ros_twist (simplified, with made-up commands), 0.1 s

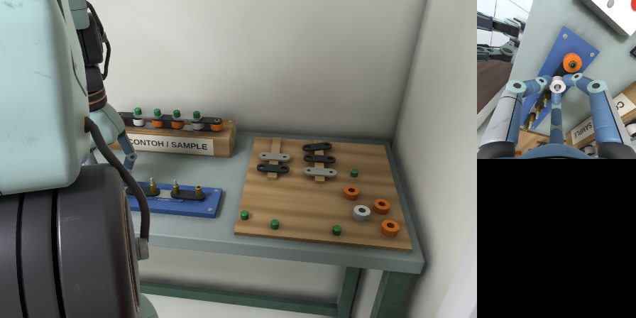R 361 171 891, 0 0 -100, 100 0 0, 20, tips 0 -16 146, 16 10 146, -17 9 146. Base. Camera -169 -153 1326, 81 13 -57, 15 -99 -1

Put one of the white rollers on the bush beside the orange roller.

twist: {linear: {x: -0.001, y: -0.001, z: -0.017}, angular: {x: 0.00, y: 0.00, z: 0.00}}
gripper: {position: 0.006}
thumb: {thumb_x: 0.000, thumb_y: -0.027, thumb_z: 0.020}
index: {index_x: 0.032, index_y: 0.026, index_z: 0.022}
middle: {middle_x: -0.028, middle_y: 0.012, middle_z: 0.020}
cmd_vel: {linear: {x: 0.000, y: 0.000}, angular: {z: 0.00}}
